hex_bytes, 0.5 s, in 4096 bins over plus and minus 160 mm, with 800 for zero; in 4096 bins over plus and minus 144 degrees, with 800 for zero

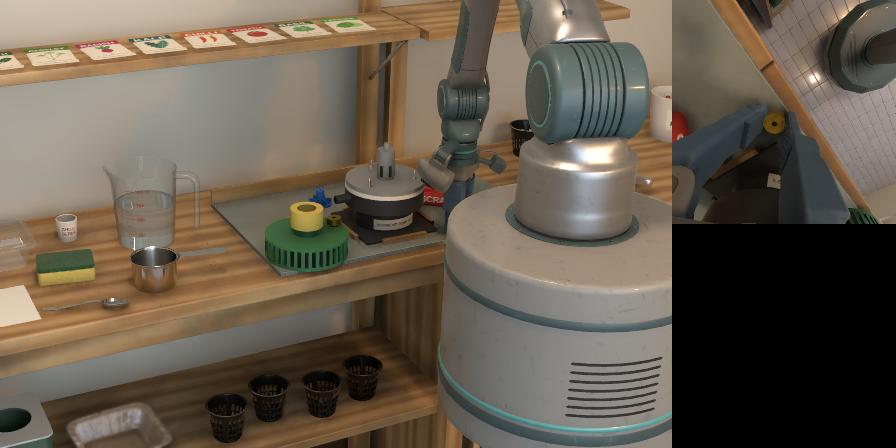R 231 843 1886, 0 100 0, -42 0 -91, 23. Base. Camera 867, 1 41 91, 100 -2 0

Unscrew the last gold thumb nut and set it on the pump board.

7FF8088248007FD800CC5800800800
